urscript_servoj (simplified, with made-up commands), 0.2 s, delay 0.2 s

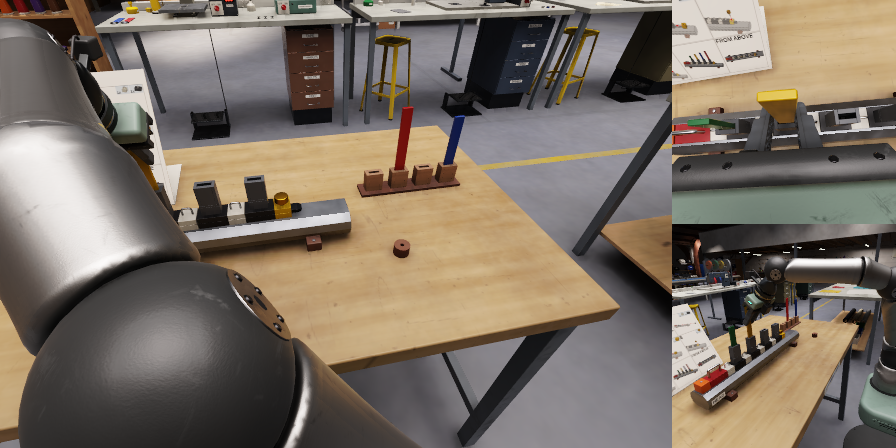R joints -85 28 -62 73 6 59 31, 537 376 1061, 61 1 -79, 2 -100 0, 23. Torso joints 310. Base. Head -10 41. Camera 16 136 1330, 74 -13 -66, -17 -99 0
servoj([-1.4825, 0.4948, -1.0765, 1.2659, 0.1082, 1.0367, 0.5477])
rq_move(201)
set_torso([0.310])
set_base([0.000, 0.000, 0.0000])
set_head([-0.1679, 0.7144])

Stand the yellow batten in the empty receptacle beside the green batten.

servoj([-1.4952, 0.5002, -1.0851, 1.2947, 0.1119, 1.0108, 0.5500])
rq_move(255)
